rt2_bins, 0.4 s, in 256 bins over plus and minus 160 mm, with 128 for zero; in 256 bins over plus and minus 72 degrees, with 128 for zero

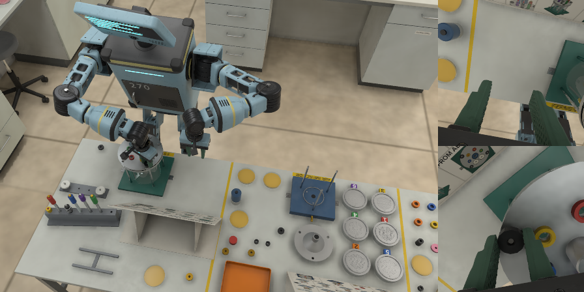R 411 66 216, -1 0 -100, -39 -92 0, 28. L 389 283 313, 0 0 -100, 0 -100 0, 45. Base. Camera 1203 547 1539, -58 -12 -81, -21 98 0

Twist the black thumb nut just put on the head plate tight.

0 128 127 128 128 128 46 211 128 128 128 128 128 128 151 128 128 128
